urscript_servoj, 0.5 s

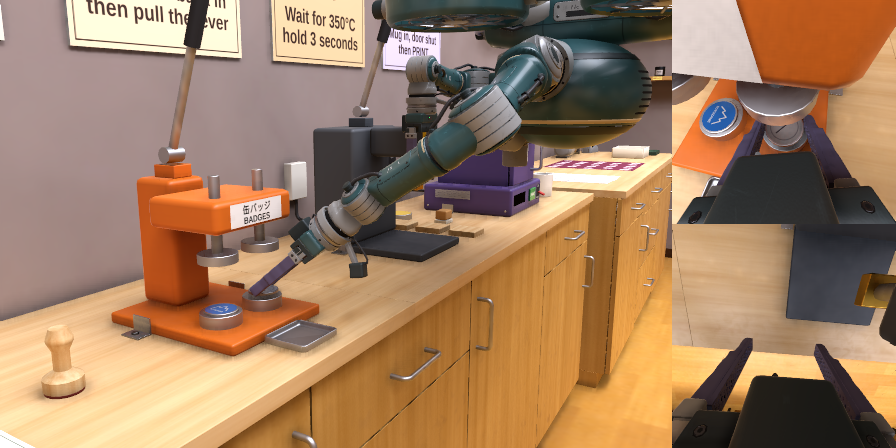R joints 84 0 -80 89 -96 100 -92, 292 44 197, 0 0 -100, 0 -100 0, 80. L joints -25 72 -7 88 19 -14 62, 362 499 60, 74 20 -64, 27 -96 0, 50. Torso joints 641. Camera -298 1268 359, 55 -82 -19, -83 -55 -2
servoj([1.4645, -0.0018, -1.3966, 1.5546, -1.6822, 1.7431, -1.6034]) # right
rq_move(0) # right
servoj([-0.4405, 1.2616, -0.1165, 1.5279, 0.3361, -0.2519, 1.0868]) # left
rq_move(95) # left
set_torso([0.641])

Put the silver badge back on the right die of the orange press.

servoj([1.4642, -0.0004, -1.3962, 1.5551, -1.6816, 1.7432, -1.6044]) # right
servoj([-0.3535, 1.2466, -0.1993, 1.4862, 0.3489, -0.2384, 1.0577]) # left
rq_move(50) # left
